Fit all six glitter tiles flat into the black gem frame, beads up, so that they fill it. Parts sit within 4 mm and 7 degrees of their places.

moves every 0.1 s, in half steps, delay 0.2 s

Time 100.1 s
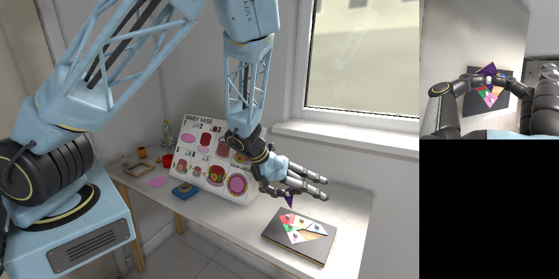C523 R561619408556582510577453456010t500482658i530614666m500514660r470613666e507468336

R546502471469444485500e494496489
R530498463467444490500
R518496461466444496500
R505494459464444501500
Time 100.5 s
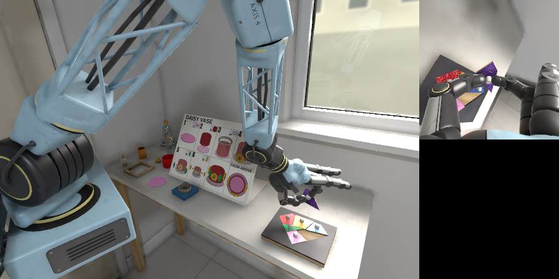C523 R574620403561577518579438498010t500482658i530614666m500514660r470613666e508468334

R497496461465446507500
R493500463468446513500
R494504467470450516500
R492506473473458517500
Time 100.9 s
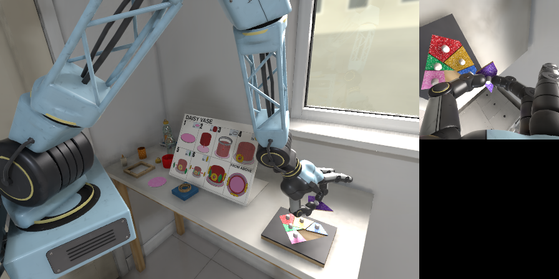C523 R575619395554582521570443542010t500482658i530614666m500514660r470613666e502461338

R492504481476466515500
R490502485476470515500
R490504485477472517500
R490504490475472518500e490498583
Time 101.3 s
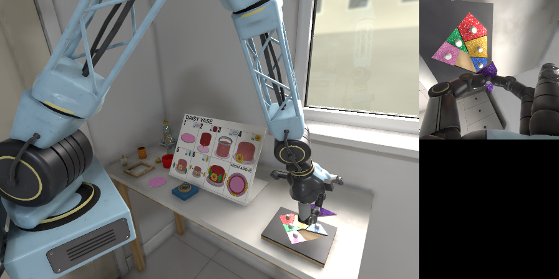C523 R574620390539590520557460572009t500482658i530614666m500514660r470613666e497456351

R490508485476472520500e498506572
R489514483473472521500e504514575
R487526489475472520500e514524572
R490540494481480515500
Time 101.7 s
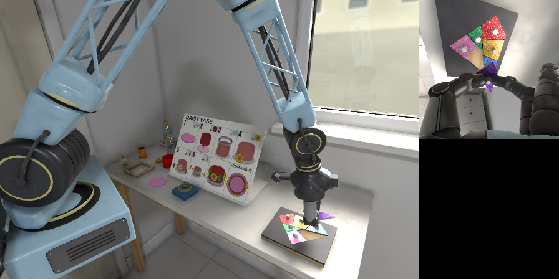C523 R571621386525596511543479588009t500482658i530614666m500514660r470613666e496456365

R495548496489490508500
R499538498
R499524503498498501500
hold
